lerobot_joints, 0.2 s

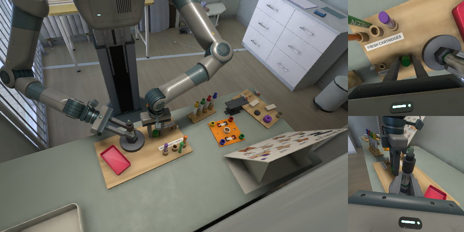R joints 5 36 -36 112 -120 30 -31, 521 -67 93, 50 77 -41, 84 -54 0, 25. L joints 62 21 -95 96 -118 78 74, 524 47 29, 0 0 -100, -9 -100 0, 44. Torso joints 811. Base. Camera 992 -122 847, -53 29 -80, 39 92 8
{"right_j1.pos": 5.0, "right_j2.pos": 36.1, "right_j3.pos": -36.4, "right_j4.pos": 112.1, "right_j5.pos": -120.1, "right_j6.pos": 30.3, "right_j7.pos": -31.2, "right_grip.pos": 20, "left_j1.pos": 62.1, "left_j2.pos": 21.1, "left_j3.pos": -95.2, "left_j4.pos": 96.2, "left_j5.pos": -117.9, "left_j6.pos": 78.4, "left_j7.pos": 74.1, "left_grip.pos": 34, "t1.pos": 811.3, "forward.pos": 0.0, "left.pos": 0.0, "turn_left.pos": 0.0}

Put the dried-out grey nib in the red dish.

{"right_j1.pos": 5.0, "right_j2.pos": 36.1, "right_j3.pos": -36.4, "right_j4.pos": 112.1, "right_j5.pos": -120.1, "right_j6.pos": 30.3, "right_j7.pos": -31.2, "right_grip.pos": 0, "left_j1.pos": 63.5, "left_j2.pos": 21.7, "left_j3.pos": -94.5, "left_j4.pos": 98.4, "left_j5.pos": -116.9, "left_j6.pos": 80.0, "left_j7.pos": 74.9, "left_grip.pos": 34, "t1.pos": 811.4, "forward.pos": 0.0, "left.pos": 0.0, "turn_left.pos": 0.0}
